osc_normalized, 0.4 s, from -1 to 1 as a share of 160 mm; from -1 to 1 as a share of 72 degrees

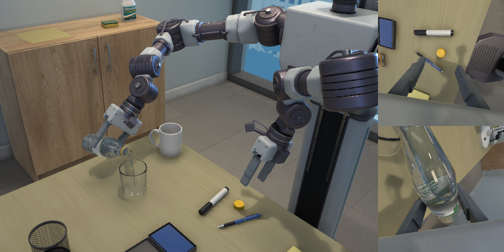R 610 -399 828, 68 -6 -73, 71 -14 69, 61. L 372 6 836, 28 -19 -94, -96 2 -29, 70. Camera 1041 453 1458, -59 -63 -50, -74 67 3

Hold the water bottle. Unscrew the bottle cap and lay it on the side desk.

[0.003, -0.007, 0.029, -0.040, -0.003, 0.001, -0.07, 0.000, 0.000, 0.000, 0.000, 0.000, 0.000, -0.35]
